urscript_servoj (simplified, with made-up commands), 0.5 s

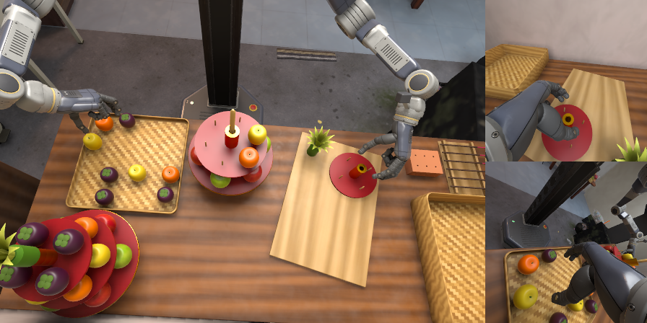R joints 58 67 -79 67 101 -104 -128, 447 -297 119, 15 15 -98, -71 70 0, 81, tips 14 -2 124, 24 94 126, 6 95 125, -10 40 66, -22 39 60. L joints 85 48 -62 69 80 -58 1, 516 483 116, 27 -56 -79, -90 -43 0, 65, tips 15 -7 125, 24 -87 125, 7 -86 126, -10 -40 66, -22 -39 60. Torso joints 616. Base. Camera 820 94 809, -37 3 -93, -6 100 6
right: servoj([1.0098, 1.1652, -1.3796, 1.1752, 1.7594, -1.8162, -2.2267])
right: rq_move(40)
right: set_thumb([0.014, -0.002, 0.124])
right: set_index([0.024, 0.094, 0.126])
right: set_middle([0.006, 0.095, 0.125])
right: set_ring([-0.010, 0.040, 0.066])
right: set_little([-0.022, 0.039, 0.060])
left: servoj([1.4789, 0.8439, -1.0886, 1.2050, 1.3909, -1.0190, 0.0100])
left: rq_move(84)
left: set_thumb([0.015, -0.007, 0.125])
left: set_index([0.024, -0.087, 0.125])
left: set_middle([0.007, -0.086, 0.126])
left: set_ring([-0.010, -0.040, 0.066])
left: set_little([-0.022, -0.039, 0.060])
set_torso([0.616])
set_base([0.000, 0.000, 0.0000])

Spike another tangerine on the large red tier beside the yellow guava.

right: servoj([1.1789, 1.1437, -1.5079, 1.2266, 1.7528, -1.7851, -2.3403])
right: set_thumb([0.015, -0.001, 0.124])
right: set_ring([-0.010, 0.040, 0.065])
right: set_little([-0.022, 0.040, 0.059])
left: servoj([1.4766, 0.8430, -1.0889, 1.2014, 1.3903, -1.0165, 0.0078])
left: rq_move(82)
left: set_middle([0.007, -0.087, 0.126])
left: set_little([-0.021, -0.039, 0.060])
set_torso([0.617])
